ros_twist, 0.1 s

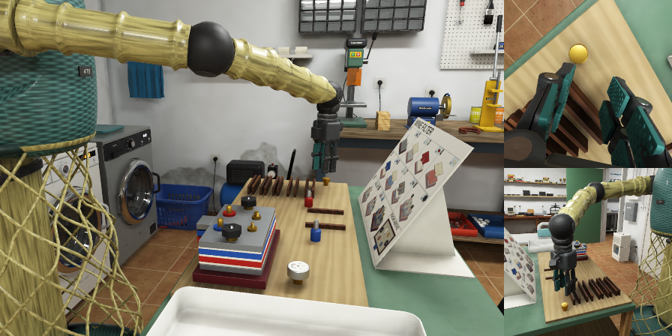R 865 234 951, -1 -1 -100, 55 -83 0, 40. Base. Camera 793 -949 1266, -14 95 -27, 99 14 0

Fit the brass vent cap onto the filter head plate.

twist: {linear: {x: 0.030, y: 0.071, z: -0.071}, angular: {x: -0.01, y: 0.03, z: 0.32}}
gripper: {position: 0.040}
cmd_vel: {linear: {x: 0.000, y: 0.000}, angular: {z: 0.00}}
